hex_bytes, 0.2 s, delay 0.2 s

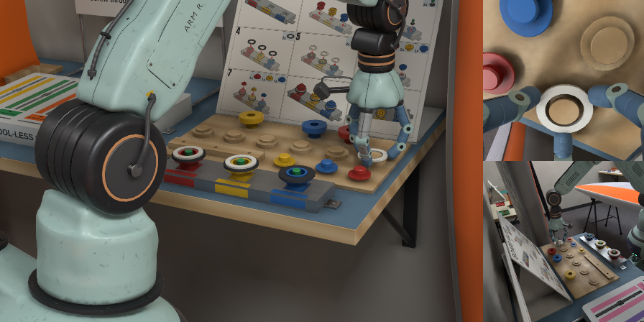R 203 554 1263, 0 100 0, 47 0 88, 47, tips 0 -31 147, 29 16 146, -26 15 147. Camera 1431, -2 41 91, 100 4 0

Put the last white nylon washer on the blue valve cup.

89F68771E800800800C67800800800800800800800800800
